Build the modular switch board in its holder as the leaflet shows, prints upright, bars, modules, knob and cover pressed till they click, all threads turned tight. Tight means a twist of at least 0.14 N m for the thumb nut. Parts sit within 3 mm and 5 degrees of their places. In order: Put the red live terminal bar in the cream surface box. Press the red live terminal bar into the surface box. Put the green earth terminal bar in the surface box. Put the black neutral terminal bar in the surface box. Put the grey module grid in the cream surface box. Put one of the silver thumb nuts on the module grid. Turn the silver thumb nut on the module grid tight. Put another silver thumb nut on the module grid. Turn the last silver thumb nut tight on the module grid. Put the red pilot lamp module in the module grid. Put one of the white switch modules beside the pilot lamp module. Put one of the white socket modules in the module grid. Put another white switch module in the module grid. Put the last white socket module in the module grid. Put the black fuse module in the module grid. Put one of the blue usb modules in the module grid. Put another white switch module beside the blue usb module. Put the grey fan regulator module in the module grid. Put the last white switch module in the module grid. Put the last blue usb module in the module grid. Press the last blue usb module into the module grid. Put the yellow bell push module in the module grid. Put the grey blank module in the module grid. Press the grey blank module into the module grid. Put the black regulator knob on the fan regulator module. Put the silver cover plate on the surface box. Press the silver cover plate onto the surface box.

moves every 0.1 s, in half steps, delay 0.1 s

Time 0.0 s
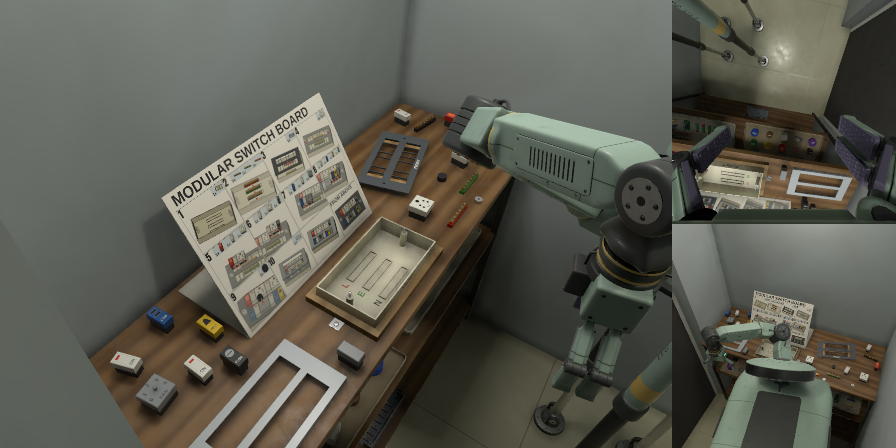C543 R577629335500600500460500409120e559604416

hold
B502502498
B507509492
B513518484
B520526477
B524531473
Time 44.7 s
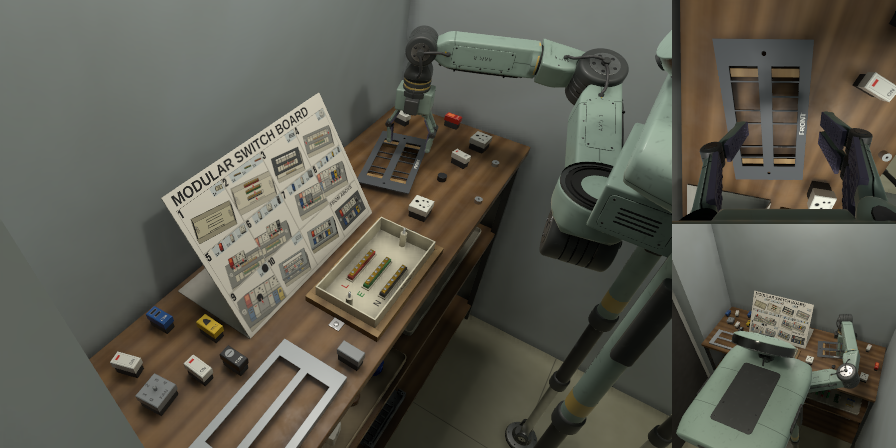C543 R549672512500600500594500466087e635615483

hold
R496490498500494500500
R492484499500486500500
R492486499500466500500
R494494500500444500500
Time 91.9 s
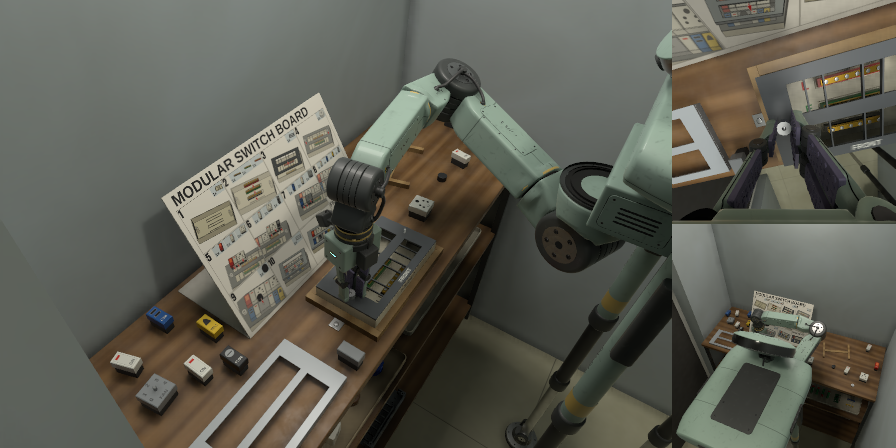C543 R510674393500600500578500562017e558614469

hold
hold
hold
R497498500498532501500e492528507
R498498501498562501500e494522505
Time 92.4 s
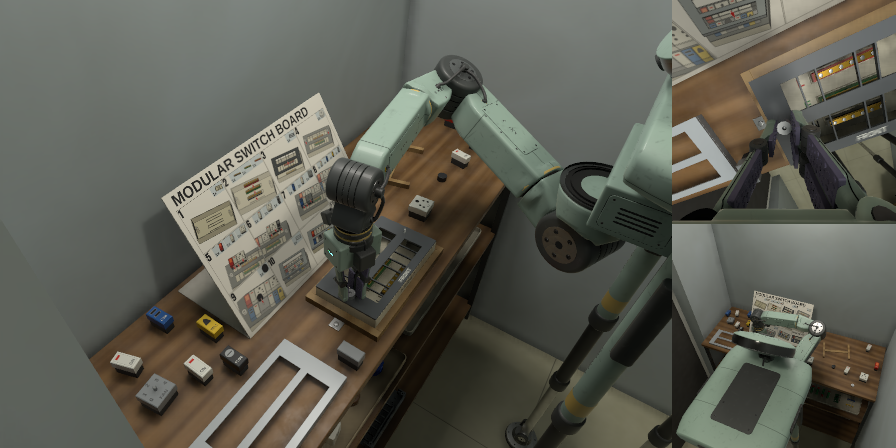C543 R510674393500600500586500551016e558615469

R499500498500556500500
R499498498500534500500
R499498498500516500500
R500498500500506500500
hold
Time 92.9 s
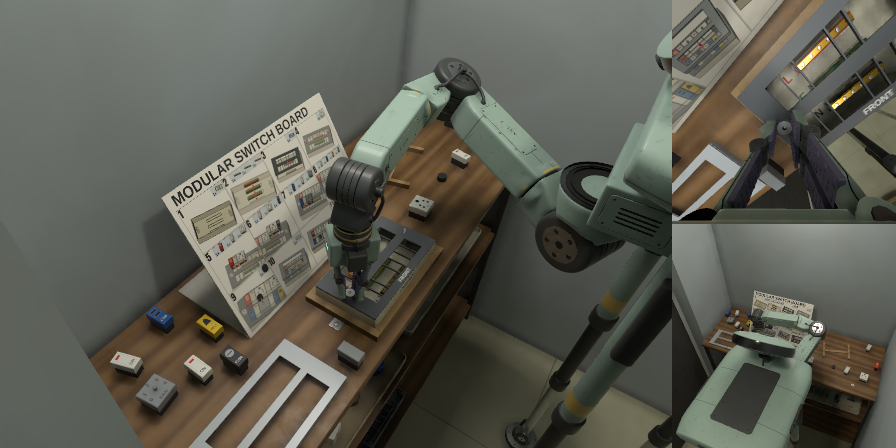C543 R510674393500600500598500519016e558614469

hold
R500500500500520500500
R500500500500536500500
R500498500500528500500
hold
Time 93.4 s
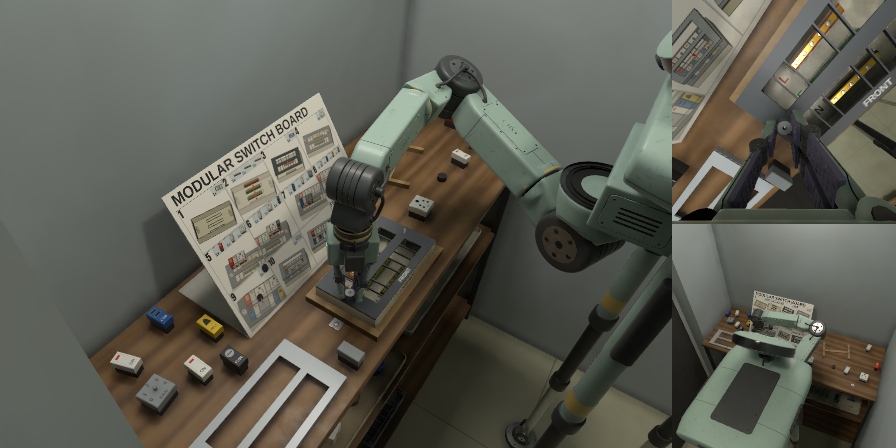C543 R510674393500600500600500505017e558613469

hold
R500498500500498500515
R500498500500490500500
R500500500500460500500
R500502500500432500500e488532505
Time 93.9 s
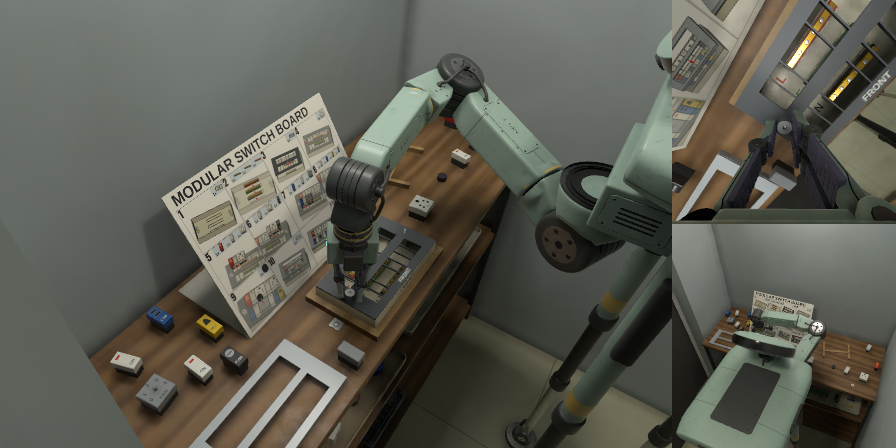C543 R510674393500600500600500508024e558613469

R500500500500420500500
R502500499500418500500
R500500497500418500500
R502502499500416500500e487536503
R500500500500416500500
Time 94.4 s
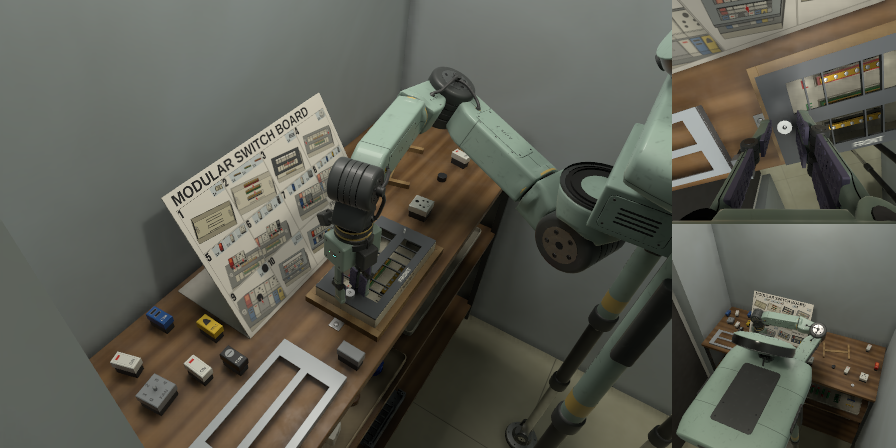C543 R510674393500600500567500574032e555623470

R500500500500422500469
R500500500500448500500
hold
R500500500500514500500
R500500500500534500500
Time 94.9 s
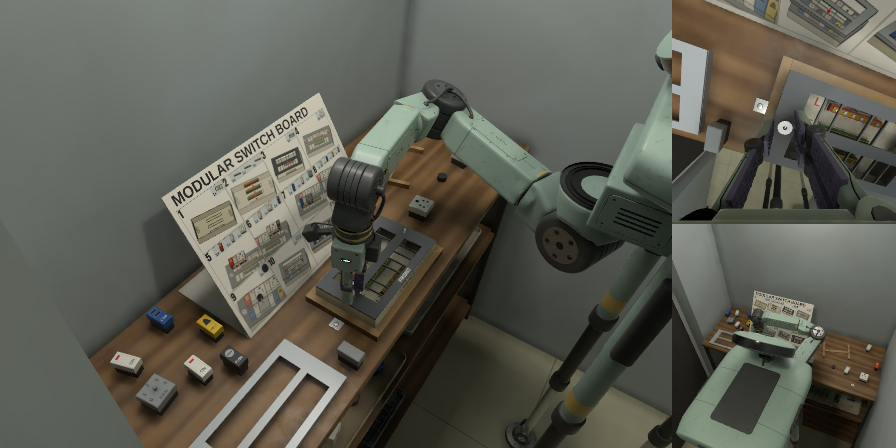C543 R510674393500600500527500596021e554626471

R500500497500536500500
R500500497500528500500
R502500499500516500500
hold
hold
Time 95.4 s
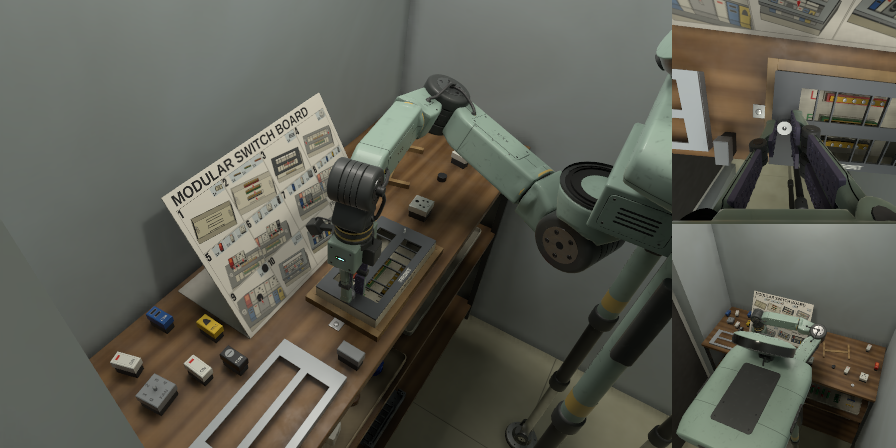C543 R510674393500600500549500587017e555623471

R499500498500532500500
R499500498500562500500e504484499
R498500501500554500500
R498500501500534500500
R498500501500518500500
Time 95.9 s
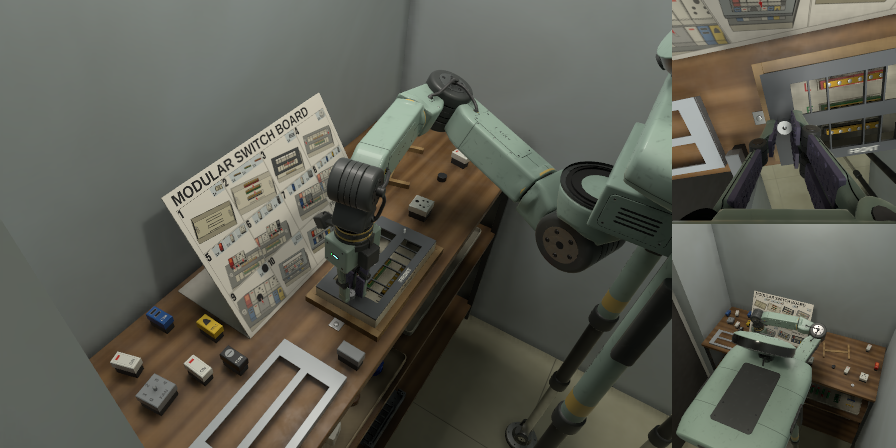C543 R510674393500600500575500566017e556620470

hold
hold
hold
R499500498500520500500
R499500498500536500500
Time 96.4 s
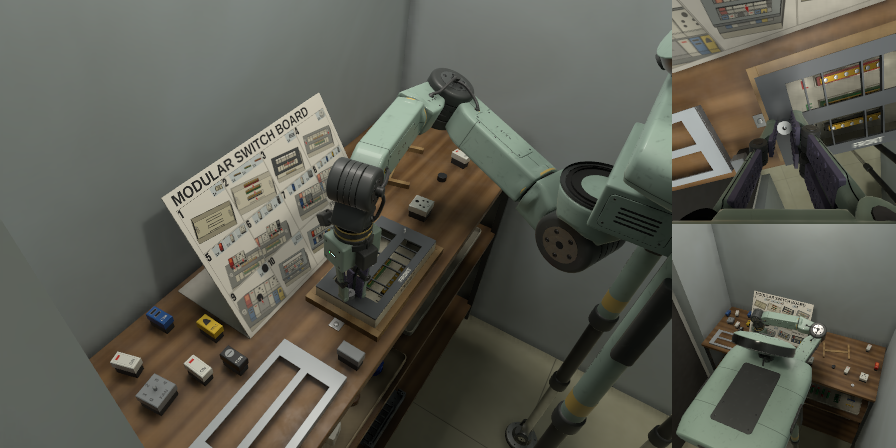C543 R510674393500600500578500562016e556620470

R499500498500528500500
hold
hold
hold
R499500498498532501500
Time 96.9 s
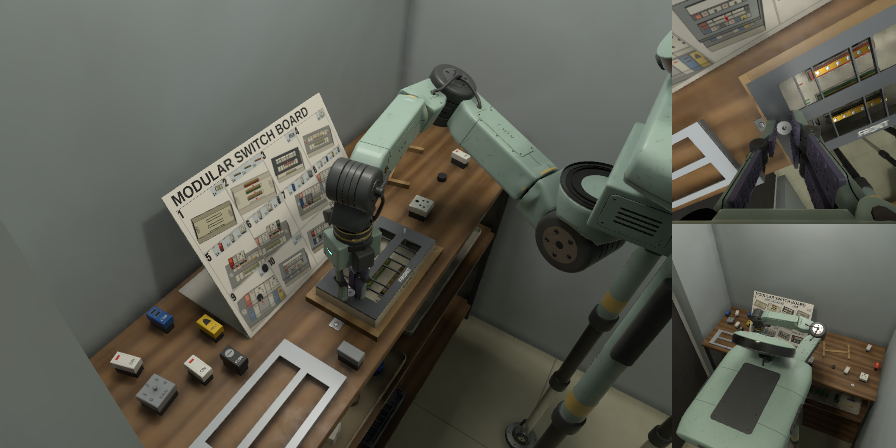C543 R510674393500600500588499548016e556618470

R500500500498562501500
R500500500500558500500
R499500498500534500500
R499500498500516500500
hold
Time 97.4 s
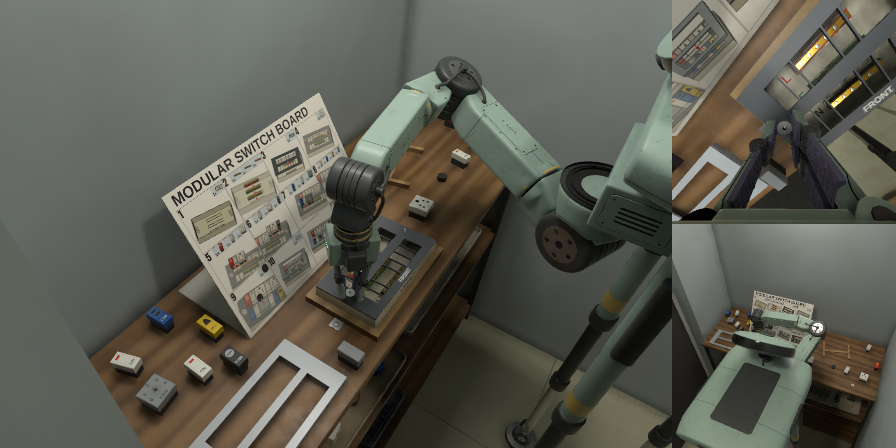C543 R510674393500600500599500513016e558613469

hold
R500500500500522500500e502498499
R500500500500540500500
R500500500500528500500
R500500500500512500500
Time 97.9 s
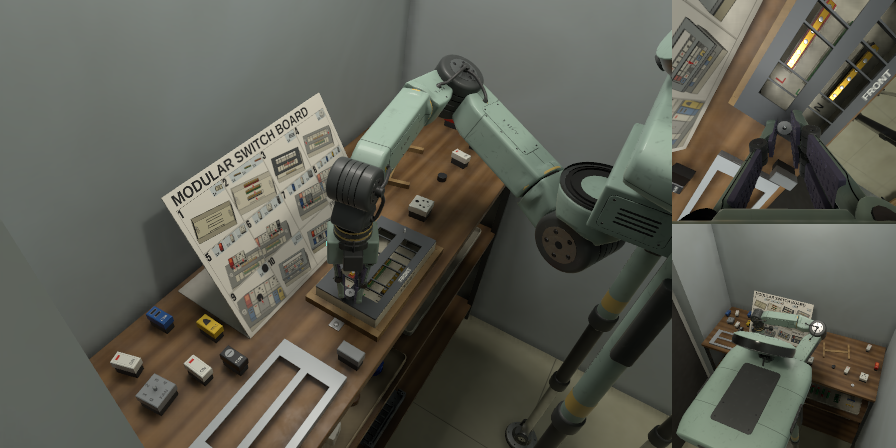C543 R510674393500600500600500494017e559612469

hold
hold
R500500500500498500515
R500500500500488500500
R500500500500460500500
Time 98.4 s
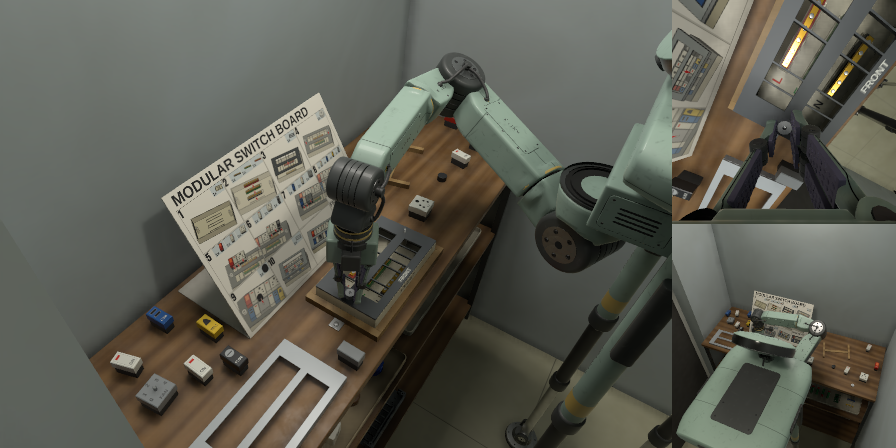C543 R510674393500600500600500493017e559612469

R499500498500432500500
R499500498500418500500
R500500500500414500500e485536505
R502500499500416500500
R502500499500414500500
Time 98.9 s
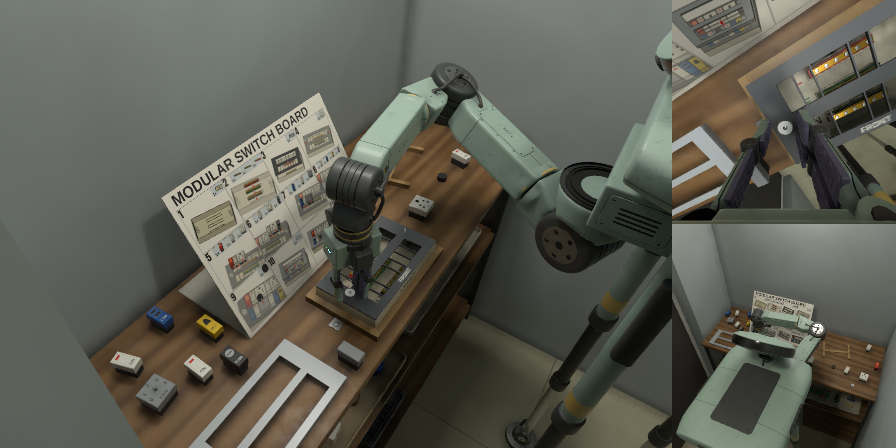C543 R510674393500600500582500557031e556620470

R500500500500414500500
R500500500500422500469e490528501
R500500500500448500500
hold
R500500500501516502500
